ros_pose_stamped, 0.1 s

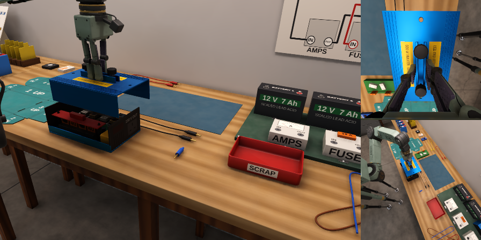R 560 -24 984, 0 0 -100, -100 0 0, 22. Base. Camera 9 -541 1209, 80 39 -45, 45 -89 3
pose: {position: {x: 0.5601, y: -0.0242, z: 0.9840}, orientation: {x: 0.708, y: -0.706, z: -0.002, w: 0.000}}
gripper: {position: 0.0216}
base: {forward: 0.0000, left: 0.0000, turn_left: 0.000}

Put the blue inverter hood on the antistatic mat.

pose: {position: {x: 0.6066, y: -0.0625, z: 0.9840}, orientation: {x: 0.708, y: -0.706, z: 0.000, w: -0.001}}
gripper: {position: 0.0000}
